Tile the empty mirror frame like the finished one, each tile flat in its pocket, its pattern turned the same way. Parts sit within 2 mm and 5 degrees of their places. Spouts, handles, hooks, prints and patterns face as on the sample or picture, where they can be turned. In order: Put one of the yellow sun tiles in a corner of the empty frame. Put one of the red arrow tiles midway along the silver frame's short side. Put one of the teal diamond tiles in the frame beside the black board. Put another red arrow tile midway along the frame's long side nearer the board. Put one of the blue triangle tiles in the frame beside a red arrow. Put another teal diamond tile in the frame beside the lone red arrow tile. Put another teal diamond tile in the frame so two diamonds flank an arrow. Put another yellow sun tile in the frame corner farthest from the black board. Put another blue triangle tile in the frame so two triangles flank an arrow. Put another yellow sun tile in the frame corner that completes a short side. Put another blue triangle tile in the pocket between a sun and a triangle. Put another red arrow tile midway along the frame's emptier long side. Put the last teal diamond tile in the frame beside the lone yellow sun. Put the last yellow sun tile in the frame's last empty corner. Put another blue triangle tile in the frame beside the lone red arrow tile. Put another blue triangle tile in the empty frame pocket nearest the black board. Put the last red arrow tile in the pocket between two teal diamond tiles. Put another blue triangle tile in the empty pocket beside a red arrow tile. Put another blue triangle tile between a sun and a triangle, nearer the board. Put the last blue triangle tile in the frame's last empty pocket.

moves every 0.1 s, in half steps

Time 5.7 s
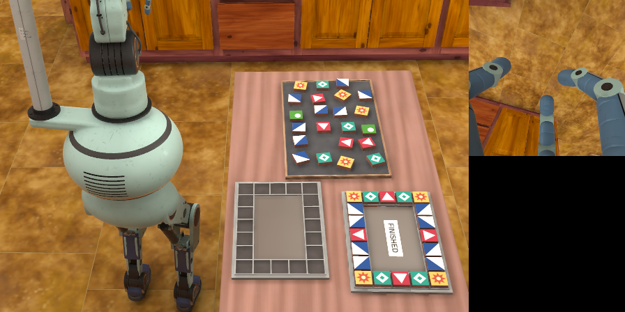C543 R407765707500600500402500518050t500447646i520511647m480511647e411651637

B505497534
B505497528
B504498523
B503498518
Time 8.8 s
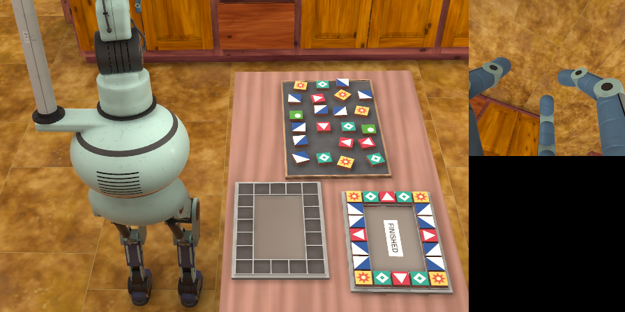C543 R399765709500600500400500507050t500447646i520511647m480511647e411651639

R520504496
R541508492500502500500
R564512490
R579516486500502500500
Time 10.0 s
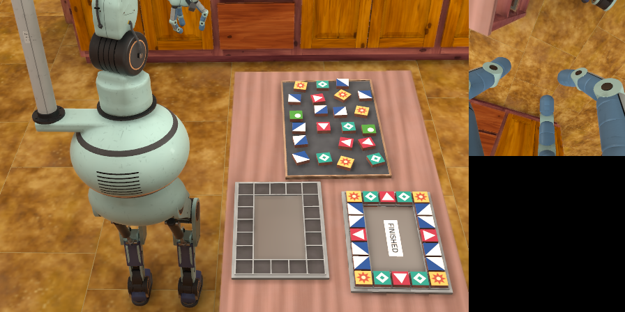C543 R449777700498600500401498512050t500447646i520511647m480511647e422653646

R607534482
R605534483501504498500
R605536483
R603534483499502498500
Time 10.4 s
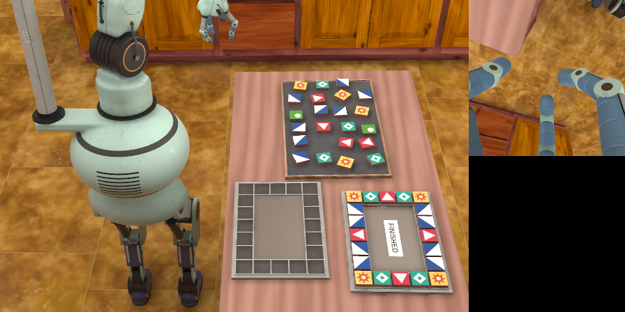C543 R474785695498600501401498515050t500447646i520511647m480511647e434658654

R605536483499504498500
R603538483499504498500
R603540483
R599540484499504498500
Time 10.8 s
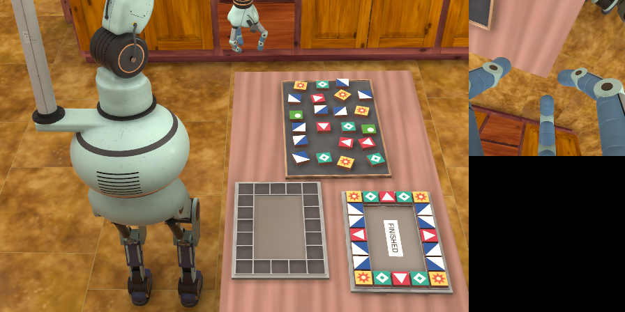C543 R497793691498600500402498517050t500447646i520511647m480511647e449666658

R599542484
R601544484500504500500
R599546484
R595548483
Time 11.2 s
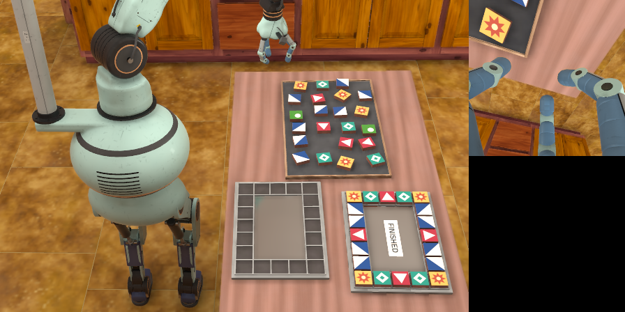C543 R519803687497600500402497520050t500447646i520511647m480511647e466678660

R579546486501504498500
R562544491
R540536495499502498500
R524528497499502498500
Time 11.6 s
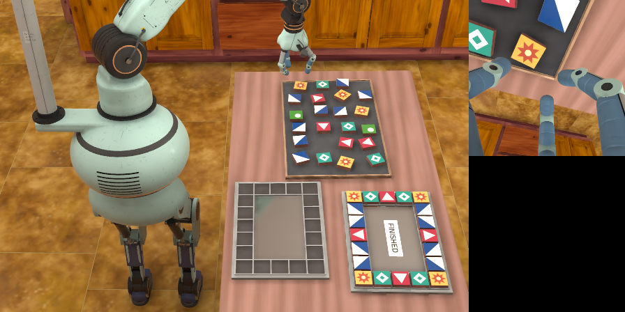C543 R533812685497600500402497522050t500447646i520511647m480511647e476689660

R510516499
hold
hold
hold
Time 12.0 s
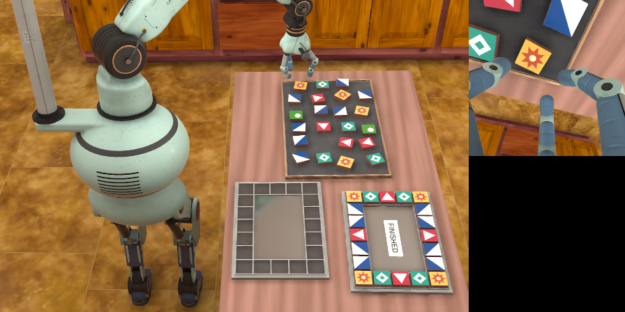C543 R534814685498600500403498522050t500447646i520511647m480511647e477691661

hold
hold
R505522495
R507542490500498500500
R506540492
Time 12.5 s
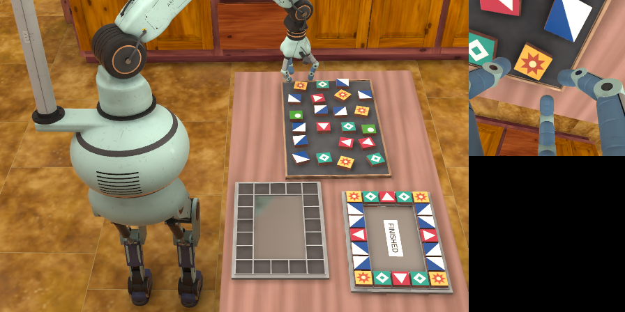C543 R535819684498600500402498522050t500447646i520511647m480511647e480694661

R501526498
R498522499
R498522501
R500520500
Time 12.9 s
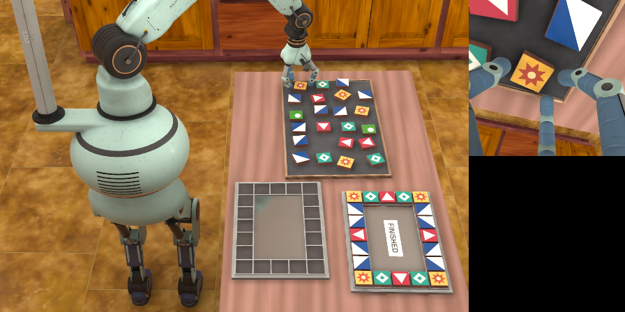C543 R535824683498600500402498522050t500447646i520511647m480511647e481697662

R500516500
R500512500
R500508500
R500504500
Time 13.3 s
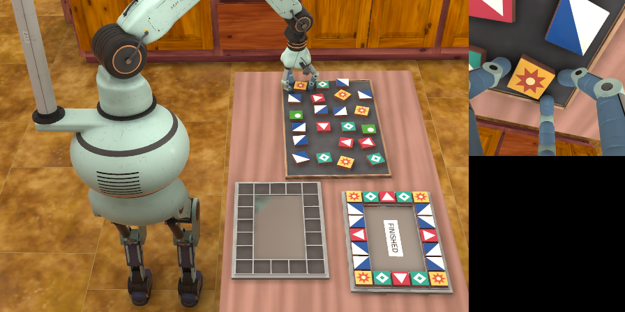C543 R535827683498600500402498522050t500447646i520511647m480511647e482699662

hold
hold
R500498500
R500494500
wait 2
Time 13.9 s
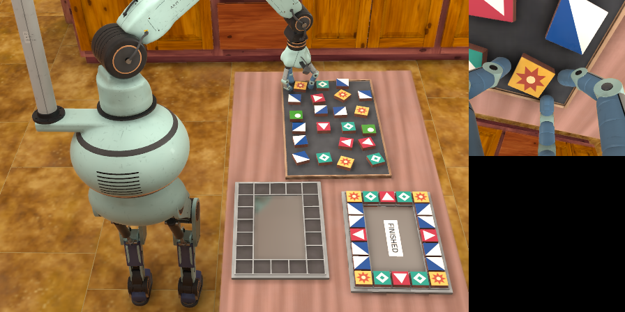C543 R535826683498600500402498522050t500447646i520511647m480511647e482698662

hold
Rt500510500i494496500m506496500
hold
R500498500t500507500
